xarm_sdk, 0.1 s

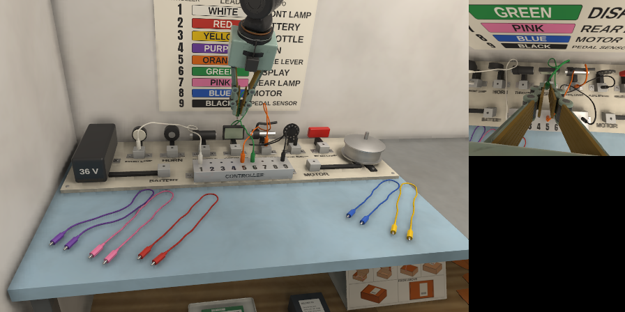R 844 579 1041, 33 4 -94, -9 -99 -8, 11. Base. Camera -120 771 1414, 86 -17 -49, -16 -99 6
arm.set_servo_cartesian([843.6, 579.2, 1041.4, -175.4, -18.8, -6.5])
arm.set_gripper_position(54)
base.move(0.0, 0.0, 0.0)

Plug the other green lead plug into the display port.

arm.set_servo_cartesian([849.0, 575.8, 1013.6, -177.1, -25.8, -4.4])
arm.set_gripper_position(2)
base.move(-0.1, 0.0, 0.0)
